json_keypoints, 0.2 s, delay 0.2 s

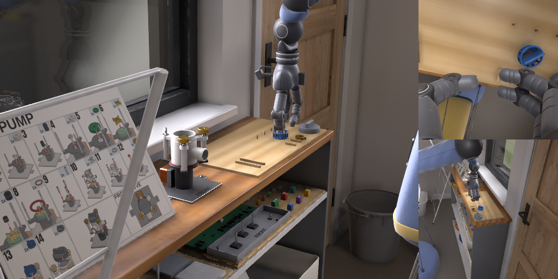R 581 -168 927, 0 0 -100, 21 -98 0, 29, tips 0 -27 159, 15 25 160, -15 25 160. Camera -175 1274 1427, 54 -78 -32, -82 -57 0
{"arm": {"points": [581.1, -168.0, 1046.6, 575.6, -143.6, 926.6, 586.0, -191.9, 926.5], "thumb": [0.0, -26.7, 158.9], "index": [15.2, 25.1, 160.1], "middle": [-15.2, 25.2, 160.1]}}

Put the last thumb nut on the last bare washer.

{"arm": {"points": [573.4, -239.3, 1023.7, 570.4, -215.4, 903.6, 575.3, -264.5, 903.8], "index": [15.2, 24.4, 159.9], "middle": [-15.2, 24.4, 160.0]}}
